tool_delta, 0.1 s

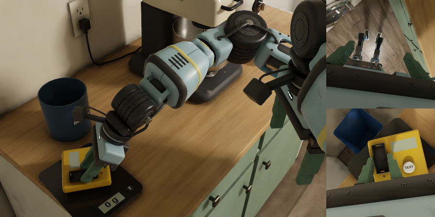R -175 646 539, -56 82 -12, -21 0 98, 30. L 200 420 398, 0 100 0, -9 0 100, 110. Camera 723, 0 65 76, 100 0 0

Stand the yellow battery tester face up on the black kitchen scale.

R502497507502500497470 L500500500
